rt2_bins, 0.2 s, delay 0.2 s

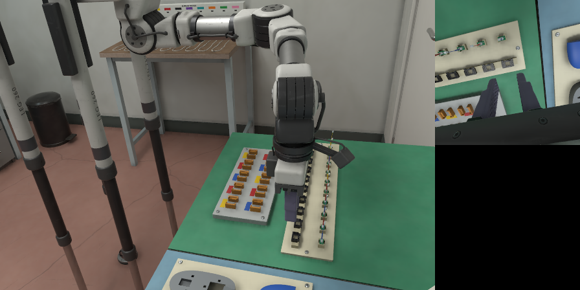R 691 -380 885, 0 0 -100, 0 -100 0, 30. Base. Camera 752 -934 1346, -29 82 -50, 95 29 -8

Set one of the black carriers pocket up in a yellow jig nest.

0 129 128 121 128 128 128 186 128 128 128
